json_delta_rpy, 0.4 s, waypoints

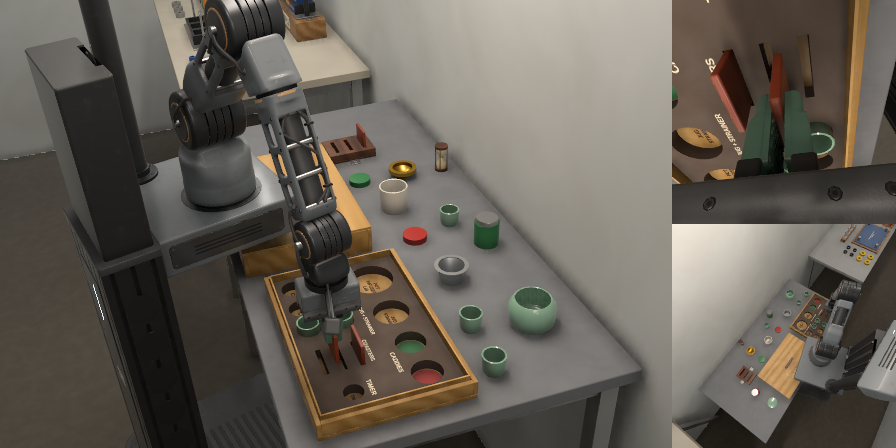R 76 -392 891, 0 0 -100, -97 25 0, 6. Base. Camera -351 -1250 1725, 39 74 -55, 86 -51 -7

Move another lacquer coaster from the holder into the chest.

{"arm": {"position": {"x": 7.9, "y": -5.1, "z": -3.9}, "grip": 0.04}, "base": {"forward": 0.1, "left": 0.0, "turn_left": 0.0}}
